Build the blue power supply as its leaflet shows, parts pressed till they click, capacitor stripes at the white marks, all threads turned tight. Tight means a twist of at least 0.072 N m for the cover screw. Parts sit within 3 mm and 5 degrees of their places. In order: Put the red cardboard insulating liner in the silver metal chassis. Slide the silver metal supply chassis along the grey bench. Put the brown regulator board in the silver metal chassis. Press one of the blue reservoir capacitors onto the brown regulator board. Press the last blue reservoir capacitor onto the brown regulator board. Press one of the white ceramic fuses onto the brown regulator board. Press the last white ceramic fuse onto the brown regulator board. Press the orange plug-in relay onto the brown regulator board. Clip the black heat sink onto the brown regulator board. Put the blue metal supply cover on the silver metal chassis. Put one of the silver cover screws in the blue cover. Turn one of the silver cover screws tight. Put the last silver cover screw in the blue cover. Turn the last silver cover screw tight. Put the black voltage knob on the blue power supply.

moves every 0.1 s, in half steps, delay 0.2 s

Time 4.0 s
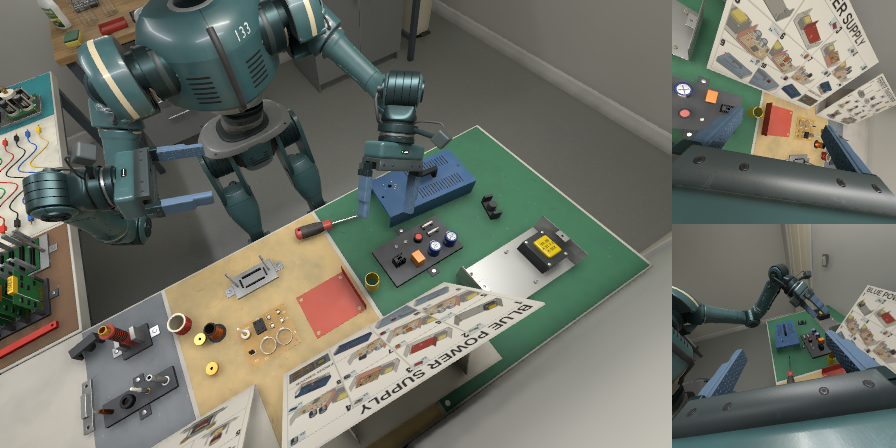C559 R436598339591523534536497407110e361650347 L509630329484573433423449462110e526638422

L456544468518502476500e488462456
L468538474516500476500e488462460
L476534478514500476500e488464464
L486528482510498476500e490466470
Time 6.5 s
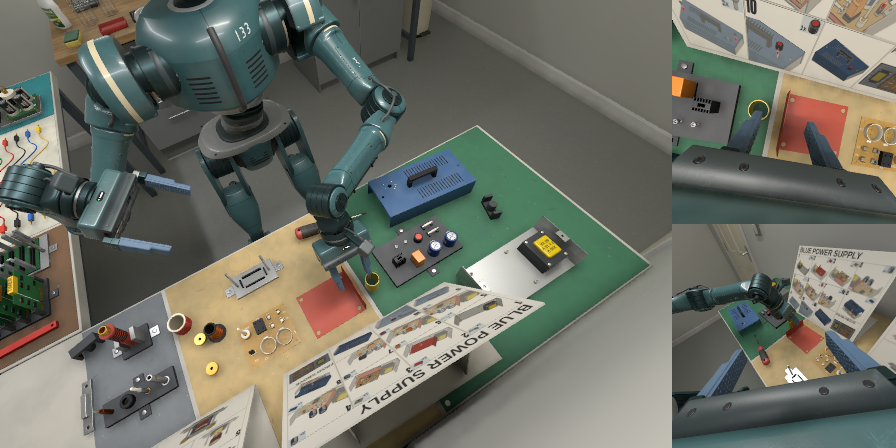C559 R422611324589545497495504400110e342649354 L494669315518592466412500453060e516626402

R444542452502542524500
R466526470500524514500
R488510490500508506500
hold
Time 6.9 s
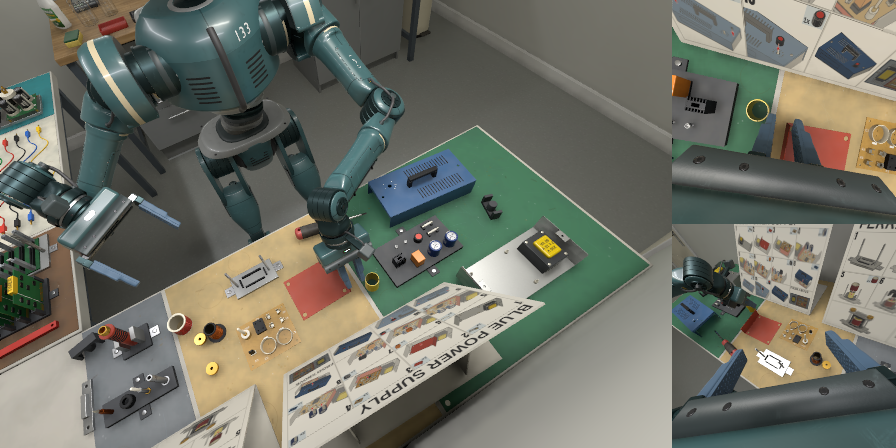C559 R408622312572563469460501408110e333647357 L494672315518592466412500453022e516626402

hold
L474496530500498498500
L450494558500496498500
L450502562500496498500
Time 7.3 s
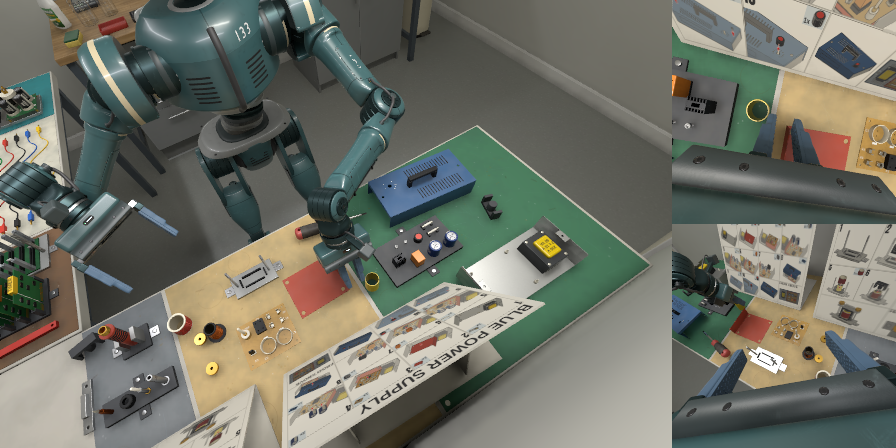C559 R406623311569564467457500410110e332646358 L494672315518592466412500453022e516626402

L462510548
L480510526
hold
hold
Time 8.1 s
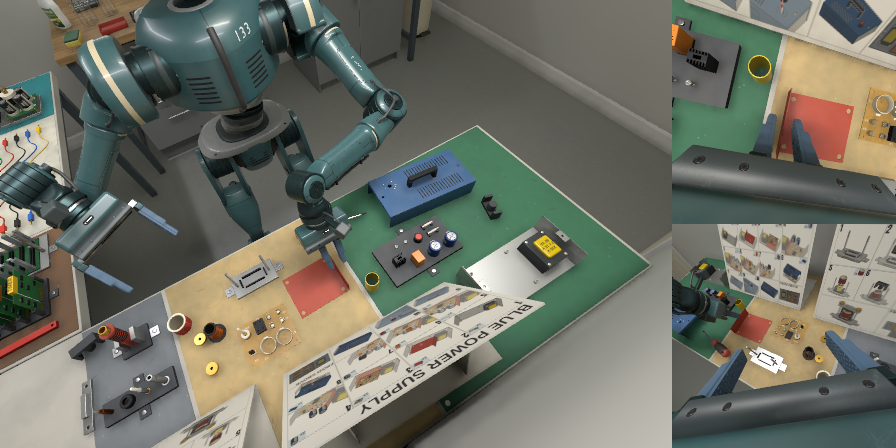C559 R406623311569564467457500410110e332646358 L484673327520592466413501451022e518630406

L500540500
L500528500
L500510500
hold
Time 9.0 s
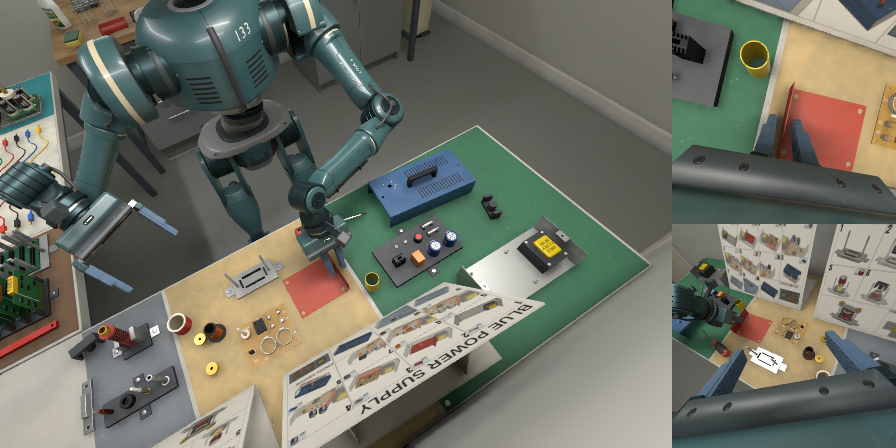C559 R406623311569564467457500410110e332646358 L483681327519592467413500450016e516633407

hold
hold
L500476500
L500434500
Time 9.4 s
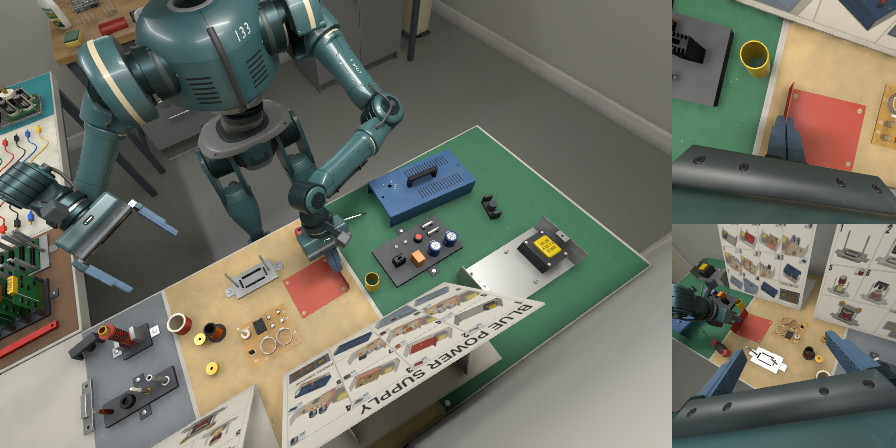C559 R406623311569564467457500410110e332646358 L483681327519592467413500450000e516633407

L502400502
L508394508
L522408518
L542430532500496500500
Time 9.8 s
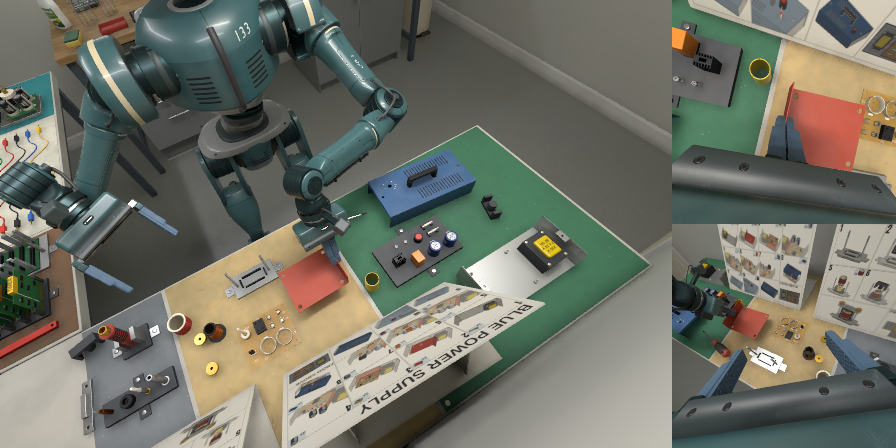C559 R406623311569564467457500410110e332646358 L483666327519592467413500450000e518629405

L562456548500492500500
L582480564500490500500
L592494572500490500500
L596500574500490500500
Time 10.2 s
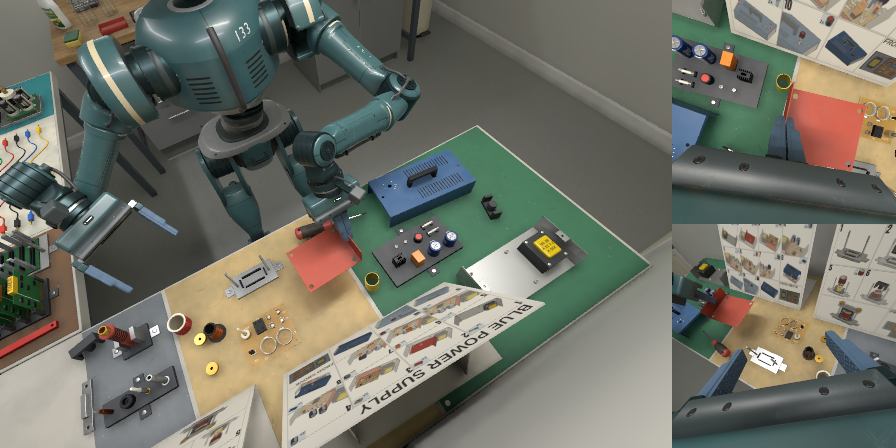C559 R406623311569564467457500410110e332646358 L493653335521592467415500447000e525623409

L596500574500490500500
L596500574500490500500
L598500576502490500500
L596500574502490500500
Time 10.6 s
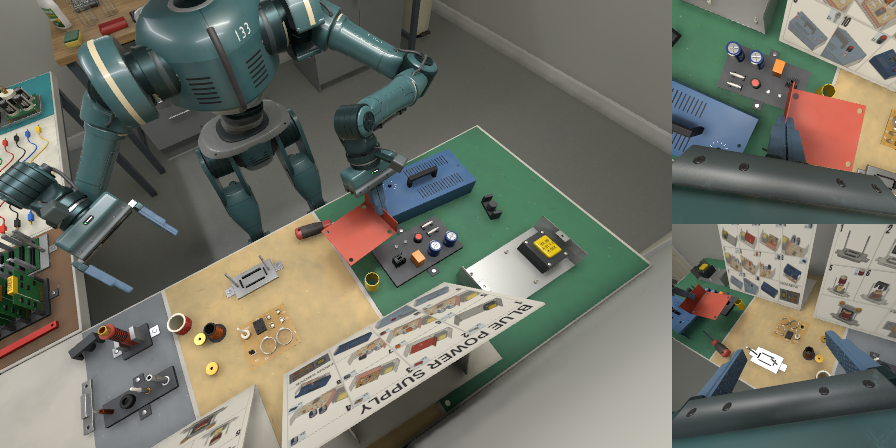C559 R406623311569564467457500410110e332646358 L513653351523592469419500441000e538622427

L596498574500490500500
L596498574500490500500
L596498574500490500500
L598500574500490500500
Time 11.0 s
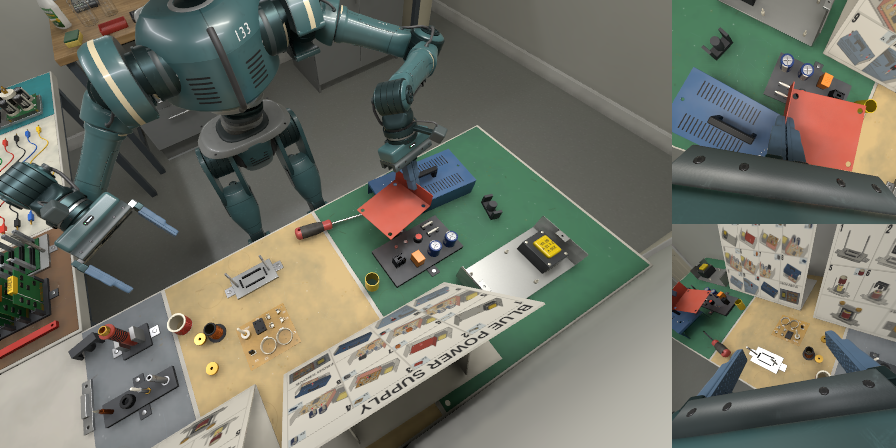C559 R406623311569564467457500410110e332646358 L534653366525592471424500435000e545619449

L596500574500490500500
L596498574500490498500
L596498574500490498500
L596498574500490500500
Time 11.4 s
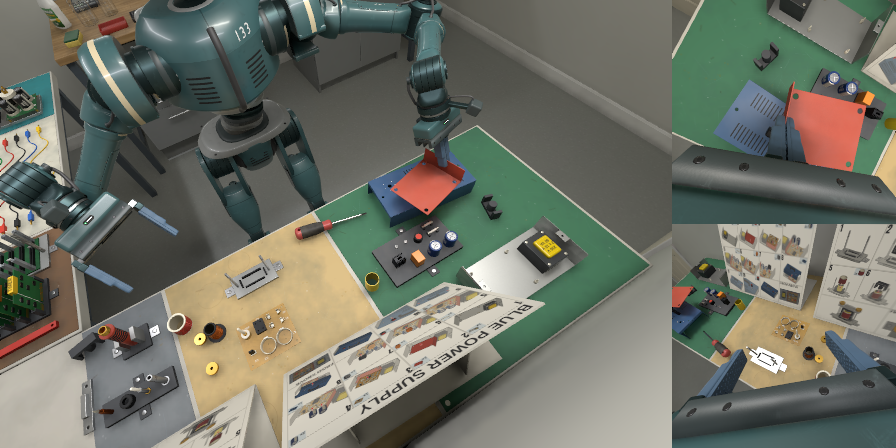C559 R407623311569564467457500410110e332646358 L554653382527592473428500430000e547612469

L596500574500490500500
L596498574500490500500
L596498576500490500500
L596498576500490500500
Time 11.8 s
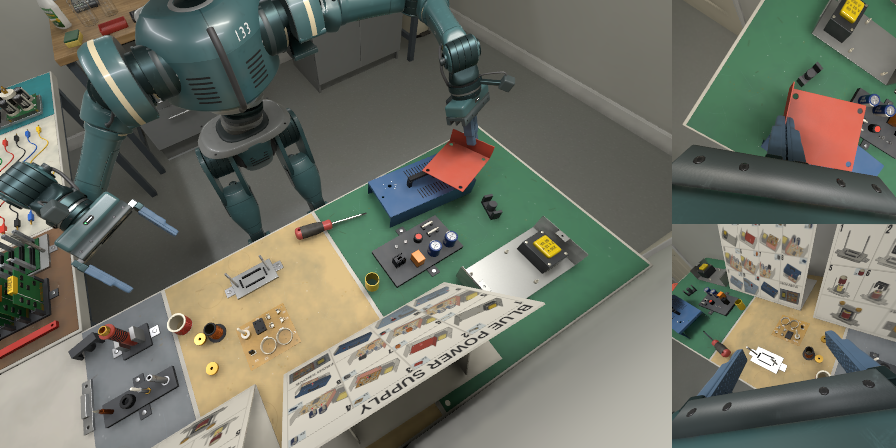C559 R406623311569564467457500410110e332646358 L574653398529592475434500425000e544603484

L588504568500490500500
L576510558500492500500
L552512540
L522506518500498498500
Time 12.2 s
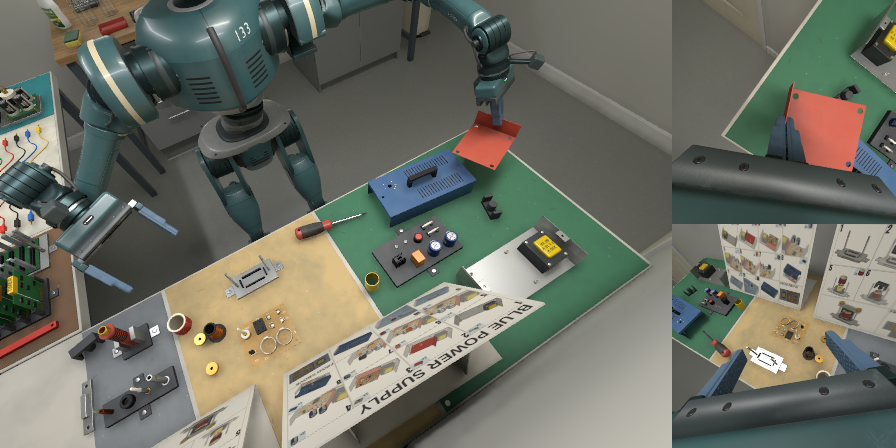C559 R406623311569564467457500410110e332646358 L594653413530592477439500421000e542597491

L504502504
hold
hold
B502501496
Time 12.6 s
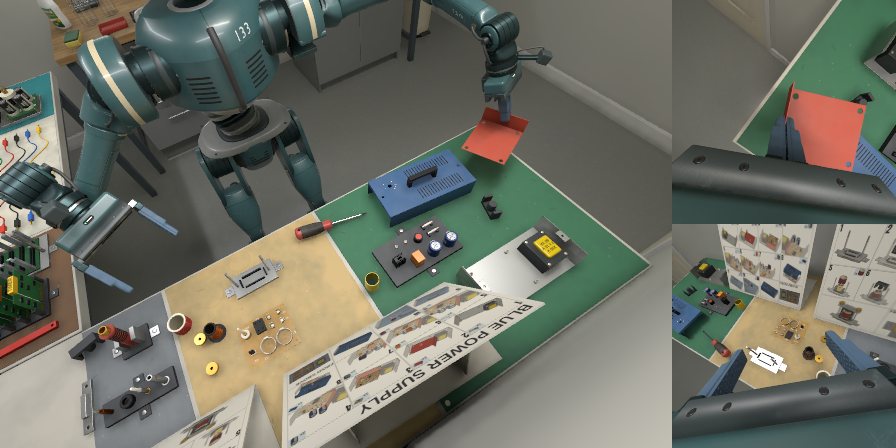C559 R406623311569564467457500410110e332646358 L598654416531592477440500420000e541596492

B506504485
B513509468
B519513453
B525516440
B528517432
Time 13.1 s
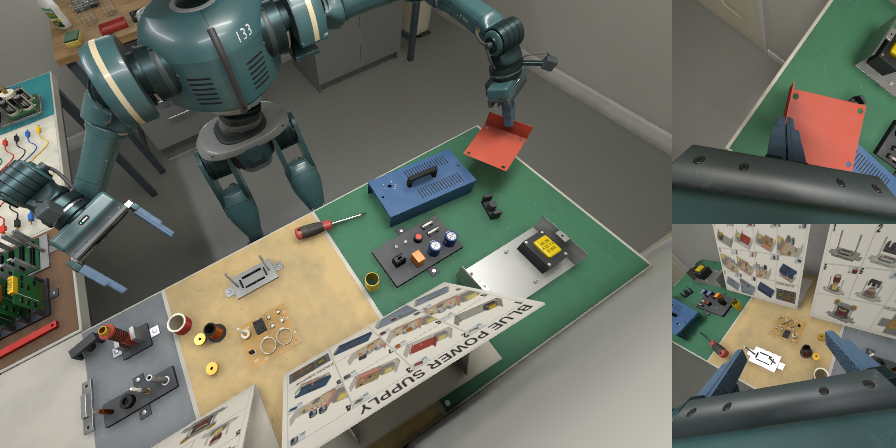C559 R404623310568564465454500411110e331646360 L599654411531592476438501422000e546596486

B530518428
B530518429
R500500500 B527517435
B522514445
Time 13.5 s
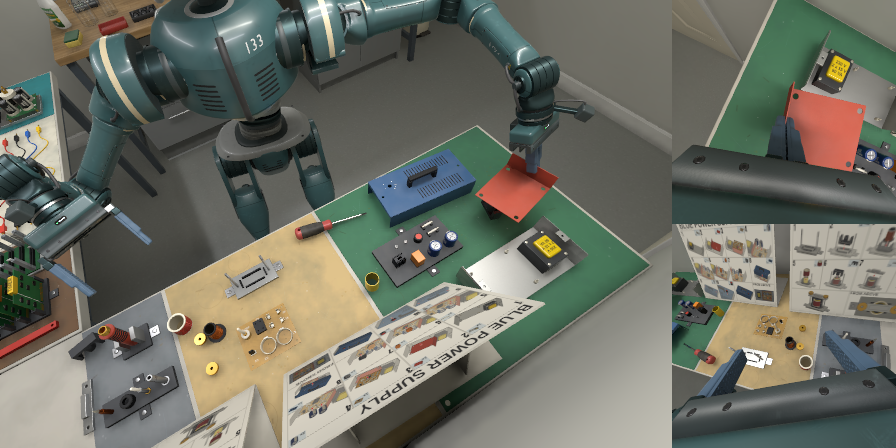C559 R390623308559564452437500422110e329646371 L601654366525592471423501436000e563596453

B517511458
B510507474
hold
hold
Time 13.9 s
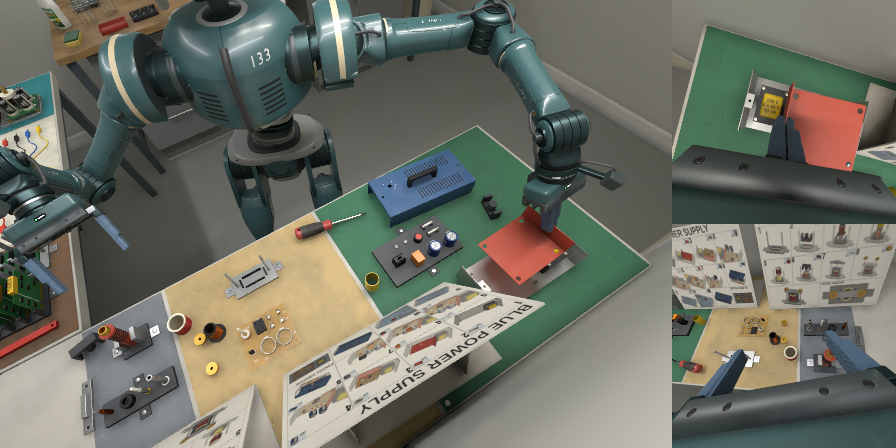C559 R380623308551564443426500433110e328646380 L597655333520592467414501448000e573597423

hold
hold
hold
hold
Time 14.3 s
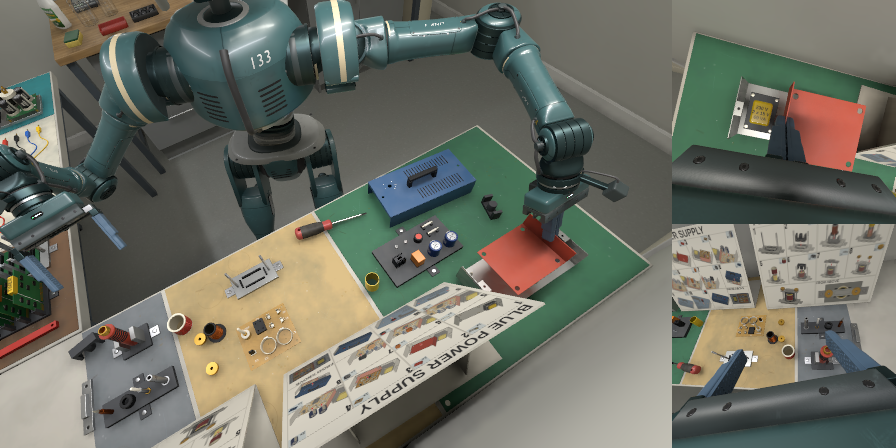C559 R377623308550564442424500435110e328646381 L596654327520592467413501451000e574596420

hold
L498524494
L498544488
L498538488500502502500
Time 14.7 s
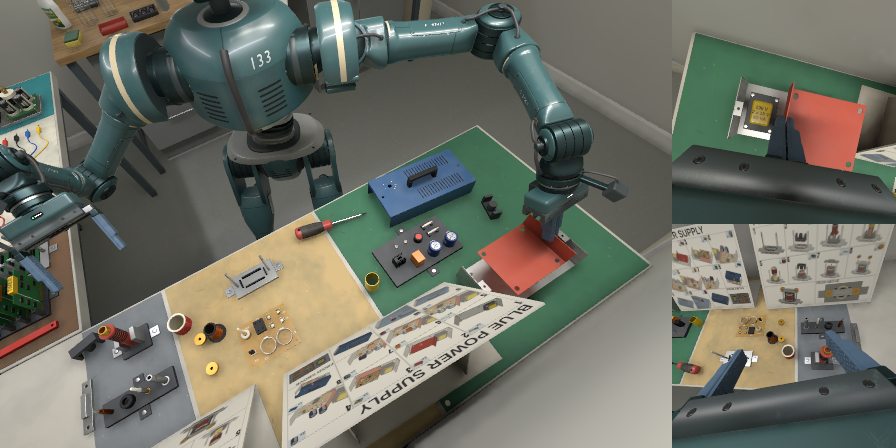C559 R377623308550564442424500435110e328646381 L596654327519592467413501451000e574596420

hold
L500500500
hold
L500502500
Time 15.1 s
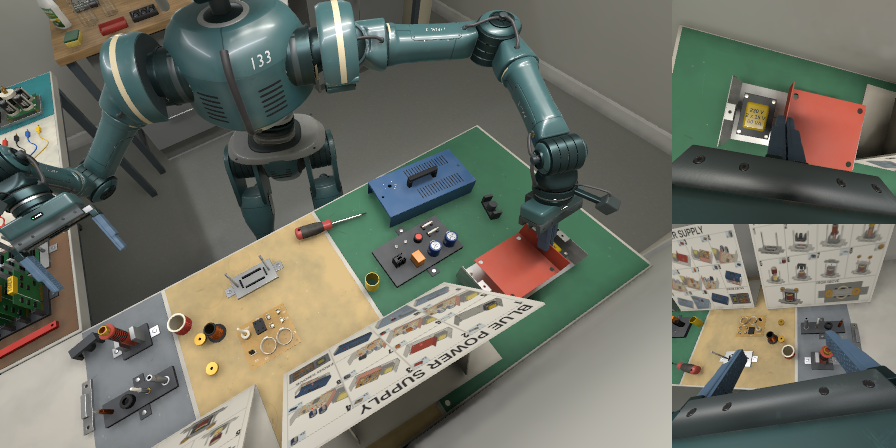C559 R377623308550564442424500435110e328646381 L595661326519592466413500451000e574599418

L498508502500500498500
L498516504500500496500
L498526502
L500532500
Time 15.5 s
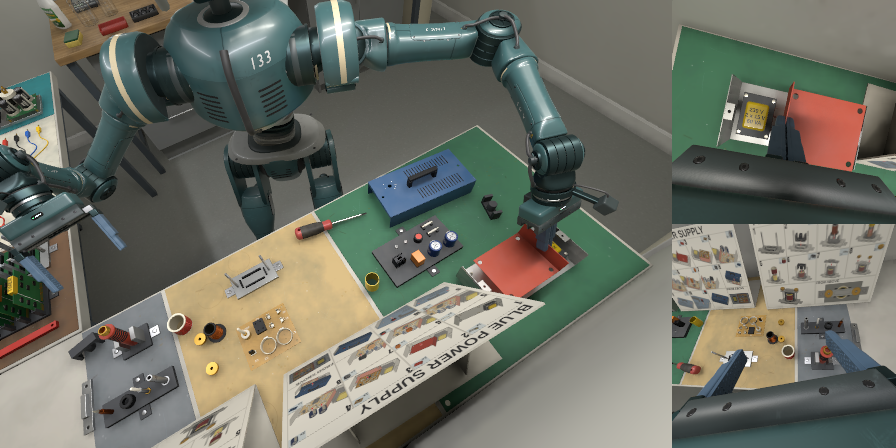C559 R377623308550564442424500435110e328646381 L595662326519592466412501452000e574599418

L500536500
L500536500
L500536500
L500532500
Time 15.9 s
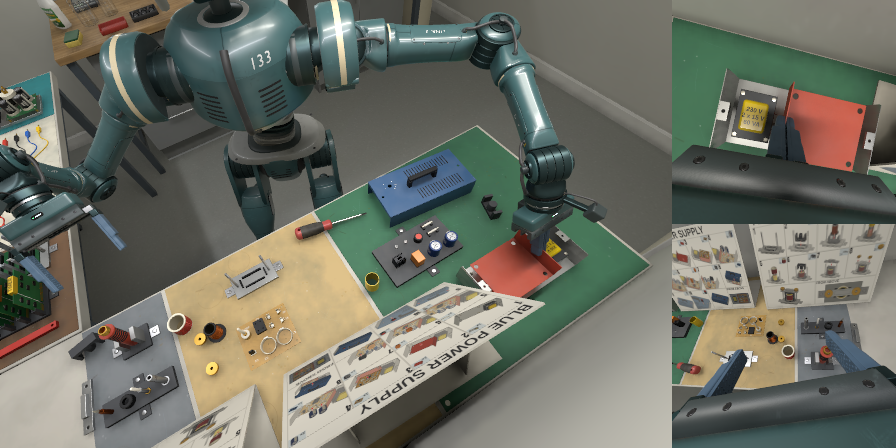C559 R377623308550564442424500435110e328646381 L595669326520592466412502452000e574600417

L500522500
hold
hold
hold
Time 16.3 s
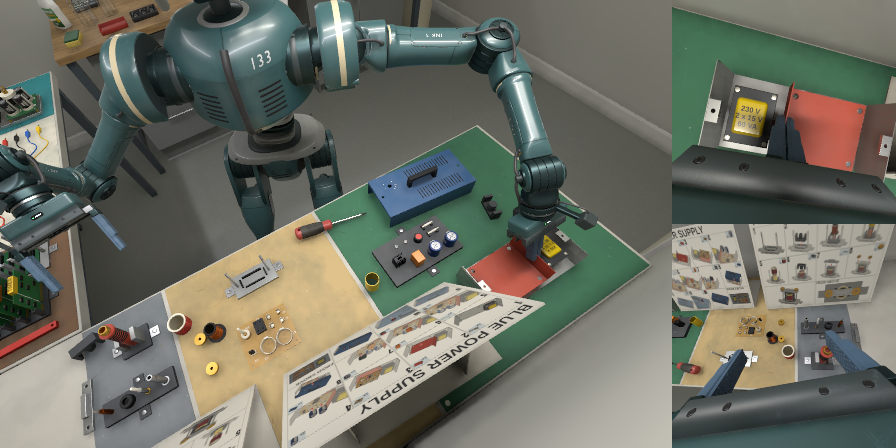C559 R377623308550564442424500435110e328646381 L595674326520592466412501452000e574602416

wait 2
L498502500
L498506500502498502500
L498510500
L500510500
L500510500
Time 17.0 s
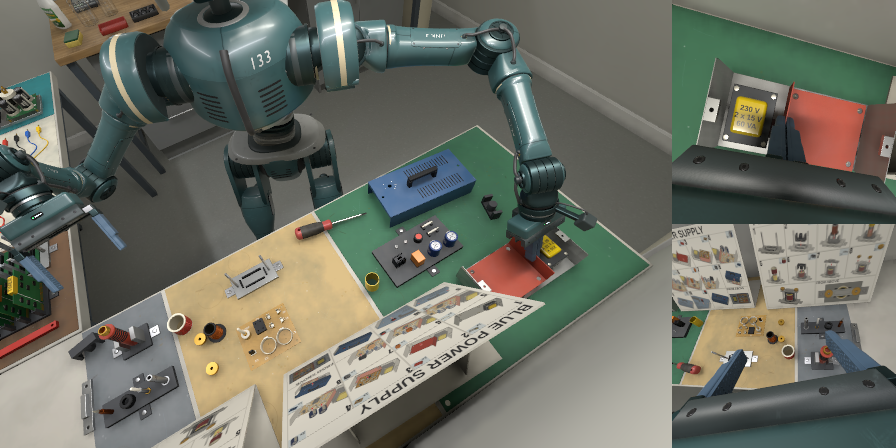C559 R377623308550564442424500435110e328646381 L595675326520592467413501451000e574602416

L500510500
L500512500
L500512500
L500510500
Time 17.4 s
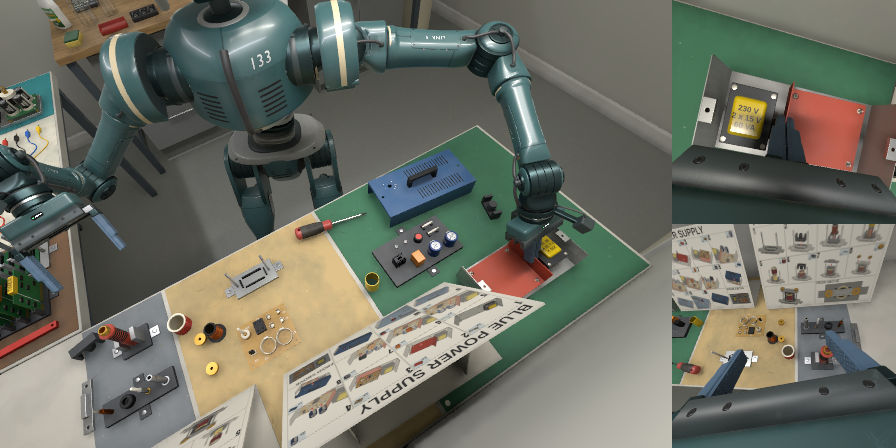C559 R377623308550564442424500435110e328646381 L595677326520592467413501451000e574603415

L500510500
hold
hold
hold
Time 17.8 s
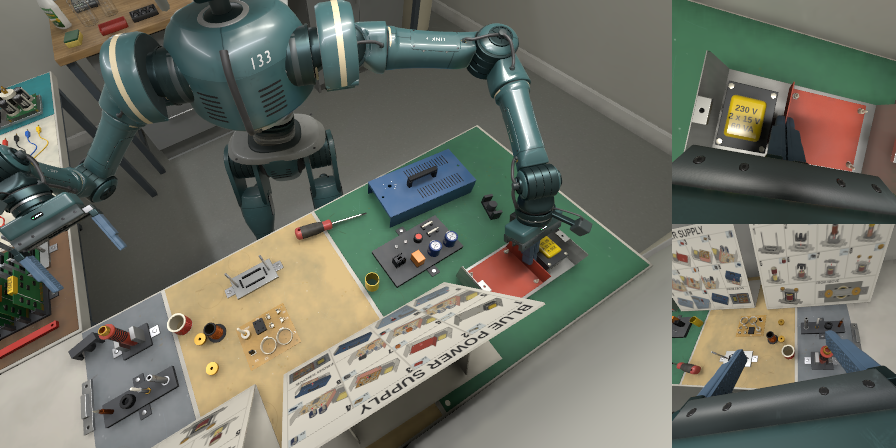C559 R377623308550564442424500435110e328646381 L595679326520592467413501451000e574604415

L500500500500500498510
L500500500500500498509
hold
hold
L500490502
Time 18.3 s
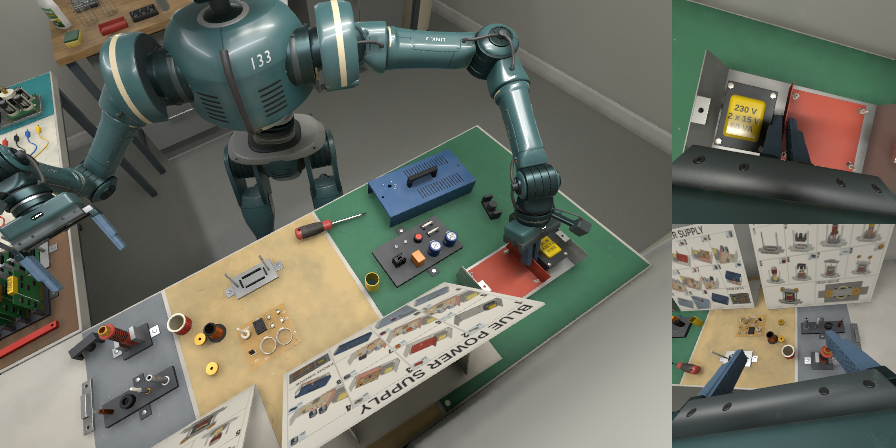C559 R377623308550564442424500435110e328646381 L595679326520592467413502451008e574604415

L500474502
L500458500
L498454498
L500464500
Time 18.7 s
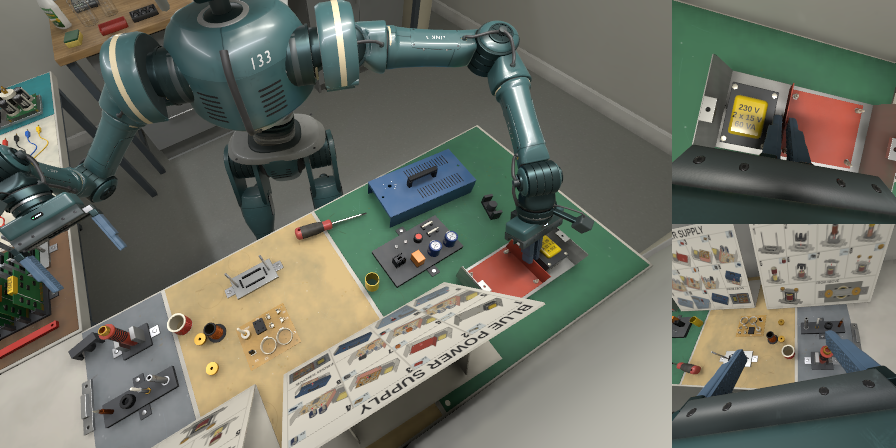C559 R377623308550564442424500435110e328646381 L595676326520592467413502451008e574603415

L500484500
L500496500
hold
hold
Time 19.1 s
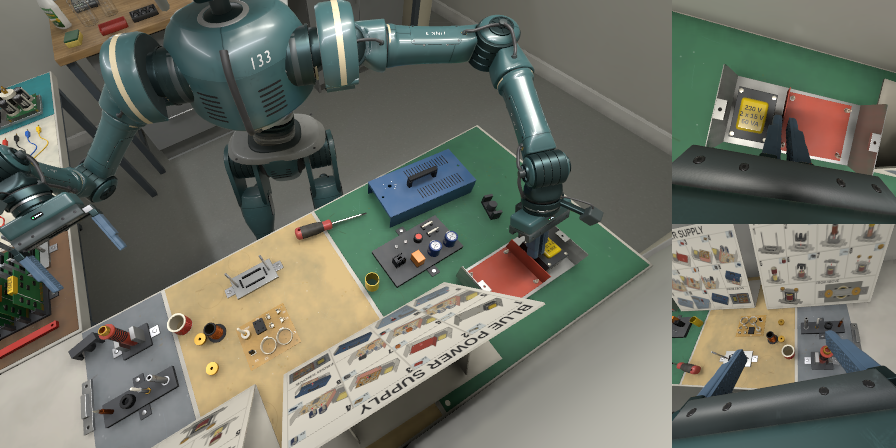C559 R377623308550564442424500435110e328646381 L595670326520592467413502451008e574601417

L508492502500472502540
L516486506500444502540
L520492508500424502540
L522504512502414502540
L522512512502410504540
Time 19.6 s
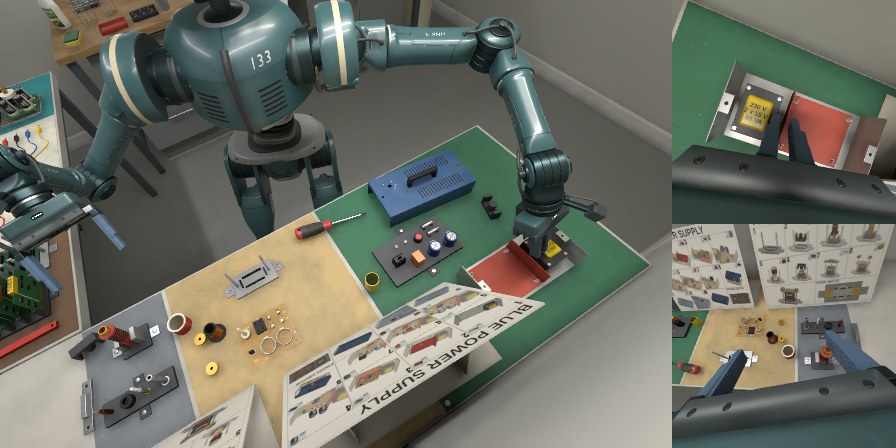C559 R377623308550564442424500435110e328646381 L596669327524592470420501440013e574602416

L522512512500410504540
L520512514500408502540
L518512512500408502540
L516512512500408504533
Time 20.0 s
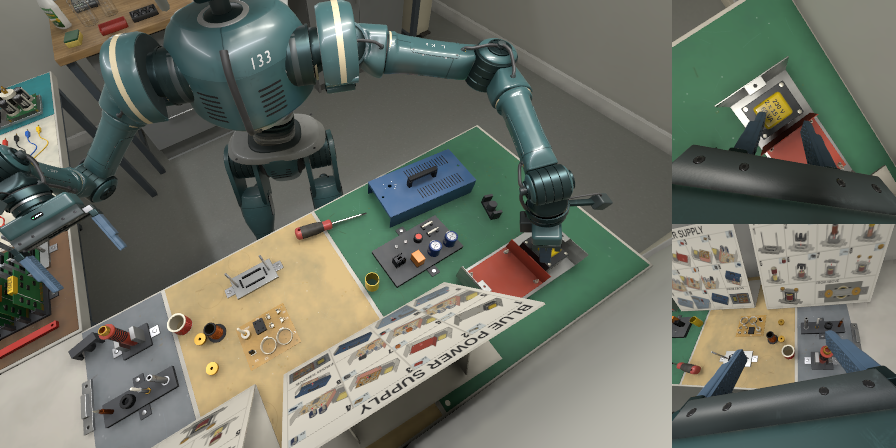C559 R377623308550564442424500435110e328646381 L601670329536593492477501403054e573609408

L514512512500416504500
L508508508502446500500
hold
L500500500500498500500
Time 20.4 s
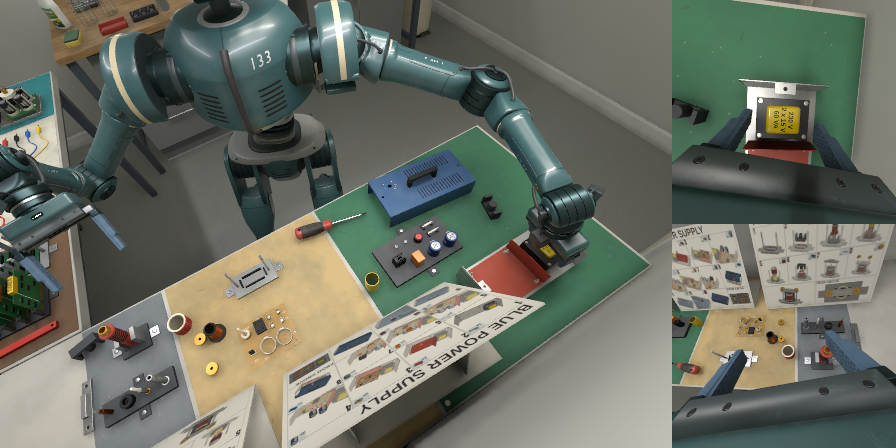C559 R377623308550564442424500435110e328646381 L604672332531594515540501408090e569615396

hold
L500500500
hold
L500510500
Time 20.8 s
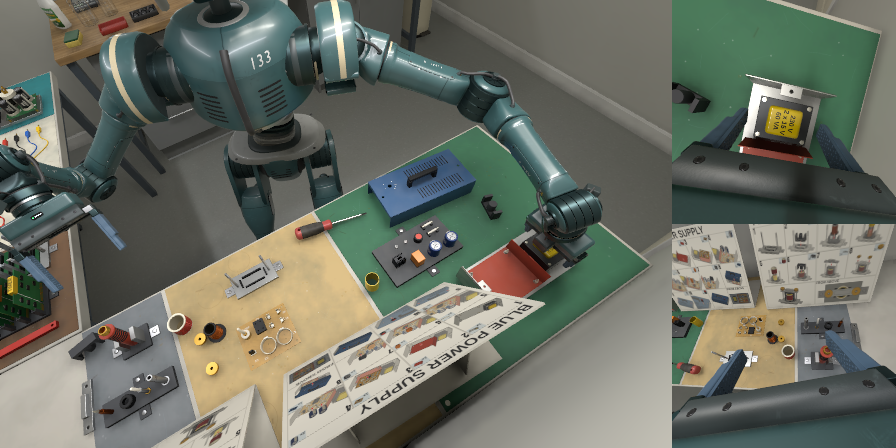C559 R377623308550564442424500435110e328646381 L605673332530594518548502412096e568616394

L502520500498500500500
L502532500
L502534500
L500524500
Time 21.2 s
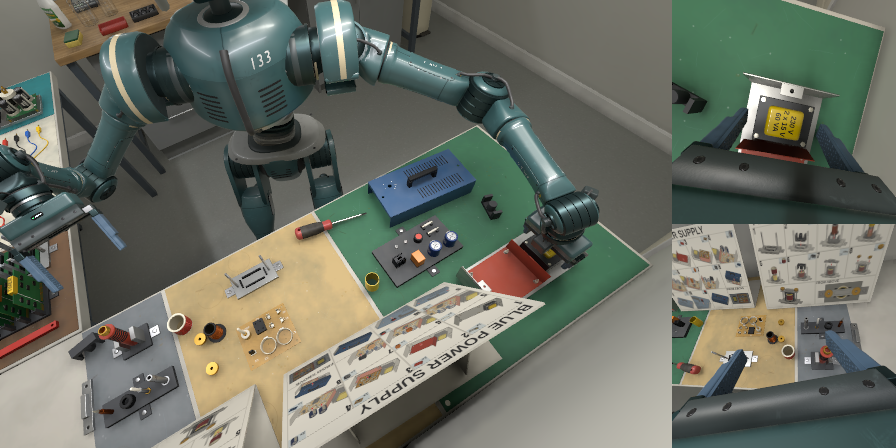C559 R377623308550564442424500435110e328646381 L605675332530594518548501412096e568617394

hold
hold
hold
L500500500500500500460
L500500500500500500460
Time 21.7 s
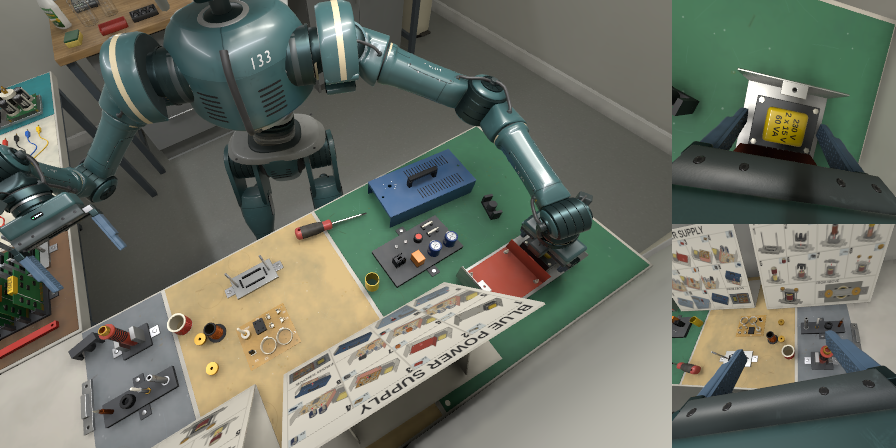C559 R377623308550564442424500435110e328646381 L605679332530594517548501412096e567618394

L500500500500500500460
L500500500500500500460
L500500500500500500460
L500500500500500500490
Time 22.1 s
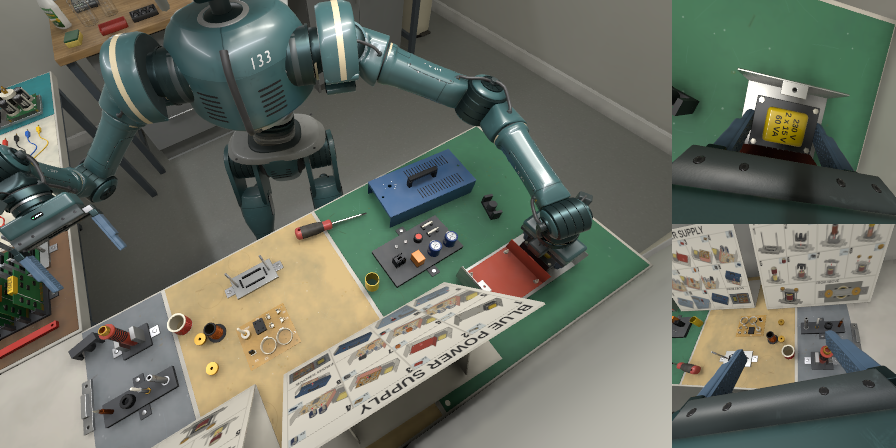C559 R377623308550564442424500435110e328646381 L605679332530594517548501412078e567618394

L508500506500500500490
L520498518500500500490
L534498532
L546498544
L554496552
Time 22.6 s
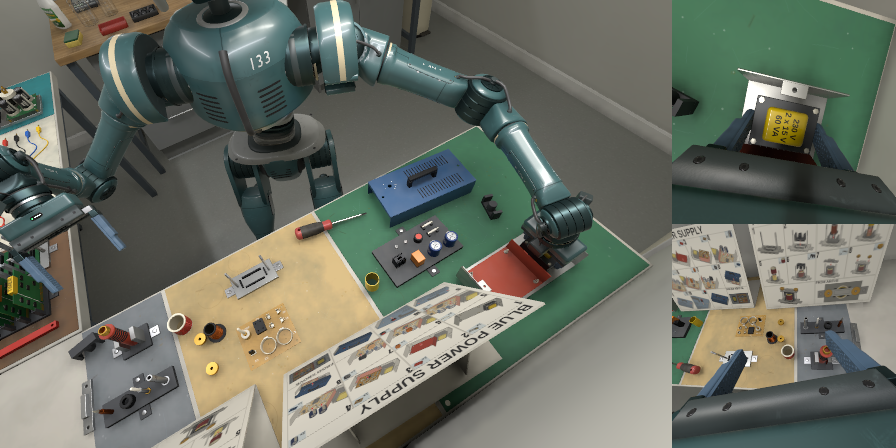C559 R377623308550564442424500435110e328646381 L605679332530594517548501412078e568618395

L554494552
L548492548
L546490548504498496500
L540488540
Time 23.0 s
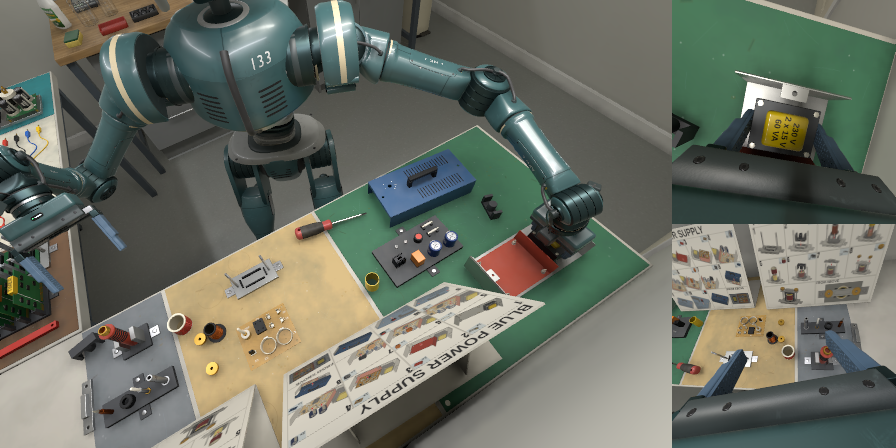C559 R377623308550564442424500435110e328646381 L613681340529594516547500412078e570616400

hold
L514486516
hold
hold
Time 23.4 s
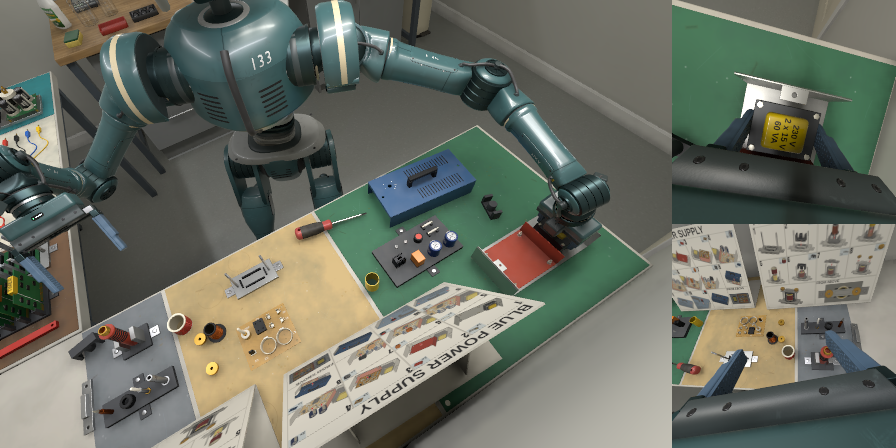C559 R378623308550565442424500435110e328646381 L618681345529594517548501412078e571615403

L498498500500500500500
hold
hold
hold
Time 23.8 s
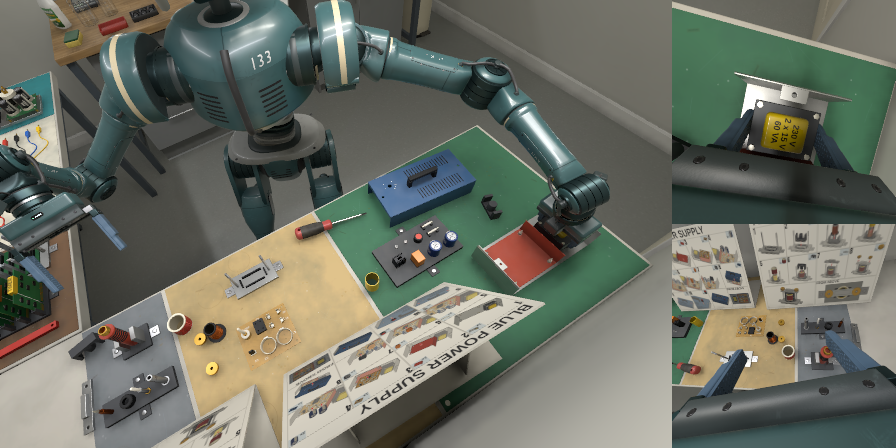C559 R378623308550564442424500435110e328646381 L618681345530594518548501412078e571615403

L500500500
hold
hold
hold
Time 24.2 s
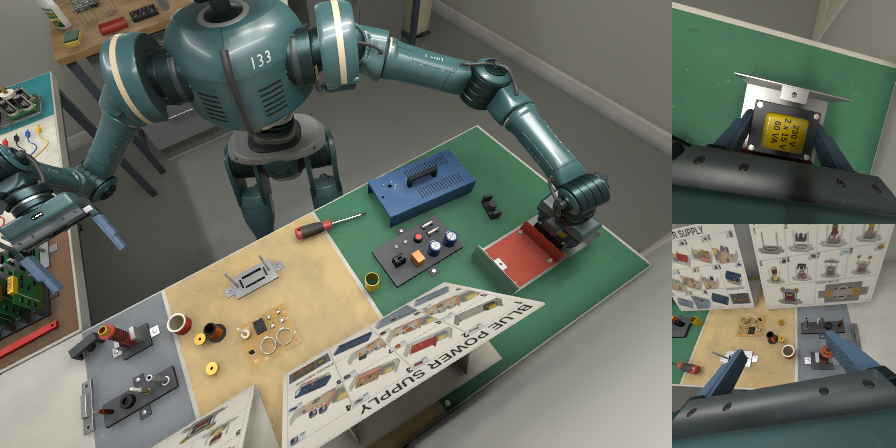C559 R377623308550564442424500435110e328646381 L618681345529594518548501412078e571615403

L500500498500500500518
hold
hold
hold
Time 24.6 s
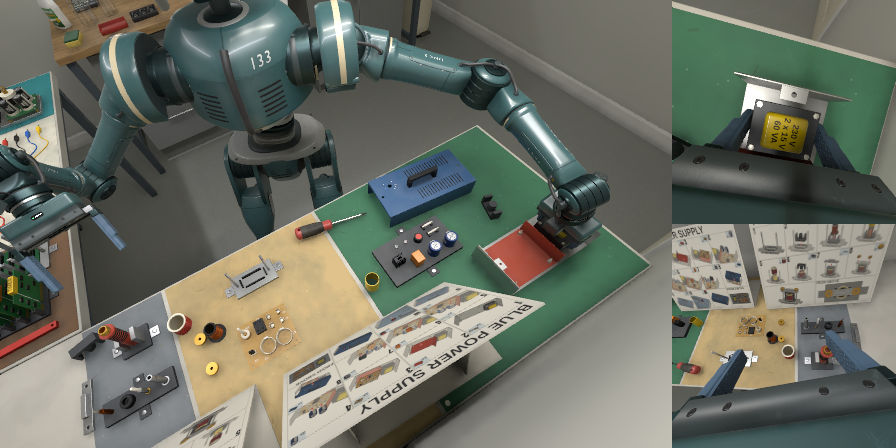C559 R377623308550564442424500435110e328646381 L618681345529594518548501412081e571615403

L500492500
L502462502500500498500
L504428504
L500404504
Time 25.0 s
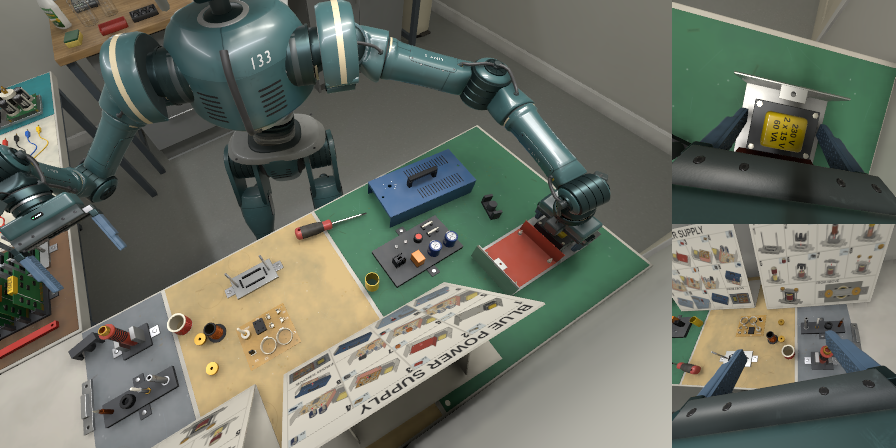C559 R377623308550564442424500435110e328646381 L618680345530594517548501412096e571615403

L490400500500504500500
L468418490500516500500
L444446480502530500500
L416480470502546498500
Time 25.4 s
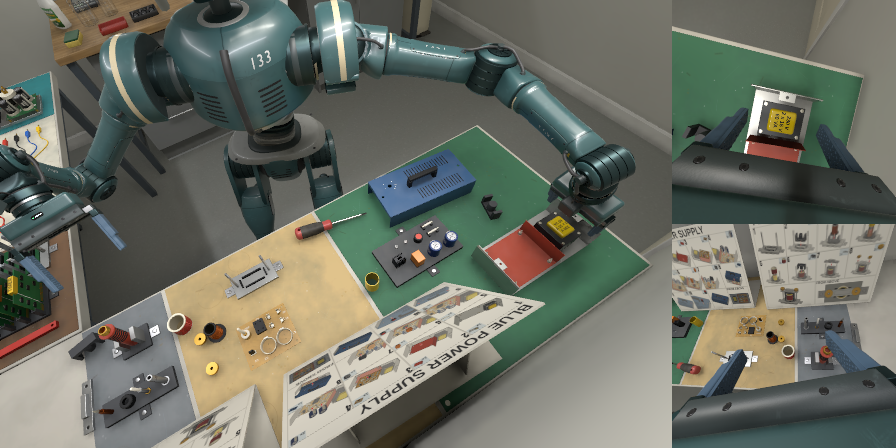C559 R377623308550564442424500435110e328646381 L617660345531594516546500411096e572608406

L396502464500556498500
L386514462500560500500
L384516460500560500500
L382518458500562500500
